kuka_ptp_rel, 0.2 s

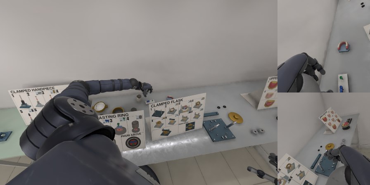R joints -18 23 23 141 48 -64 58, 430 -254 361, 41 73 -55, 86 -51 -2, 96, tips 15 -12 123, 21 106 124, 4 106 125, -13 107 122, -28 104 102. L joints 28 59 -50 90 48 -31 24, 566 348 152, 12 -8 -99, -97 18 -13, 24, tips 15 -20 125, 15 -74 125, 6 -43 74, -10 -40 66, -21 -39 60. Torso joints 929. Base. Head 41 49. Camera 109 52 788, 50 43 -75, 66 -75 0

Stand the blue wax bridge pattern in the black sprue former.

L: PTP_REL {A1 2.39, A2 -1.97, A3 -3.26, A4 -2.86, A5 -0.13, A6 0.16, A7 -7.63}
